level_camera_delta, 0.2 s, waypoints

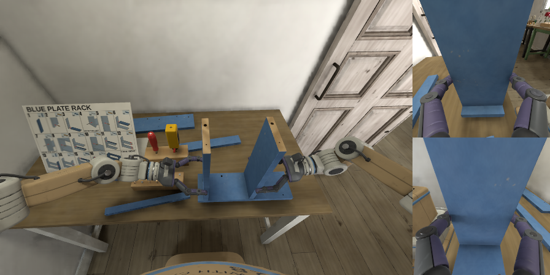R 172 517 291, -96 26 -2, -4 -5 100, 103, tips 0 -60 146, 0 59 147. L -13 517 284, 96 26 5, 4 5 -100, 103, tips 0 60 146, 0 -60 147. Base. Camera 674, 0 75 66, 100 0 0

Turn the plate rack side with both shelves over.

R499489516514499501485t500546495i500434484 L499489516515500500485t500455494i500566484 B500500500
